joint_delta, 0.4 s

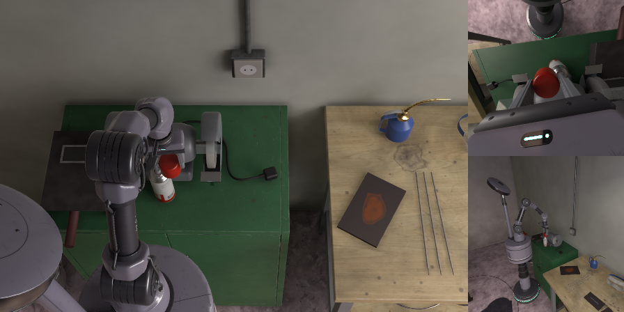R joints 19 19 121 -13 47 -23, 386 -128 225, -1 -1 -100, 14 99 -1, 59. Torso joints 289. Camera -443 -192 1763, 47 -7 -88, -22 -98 -4

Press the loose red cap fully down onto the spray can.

R444512489512499546498
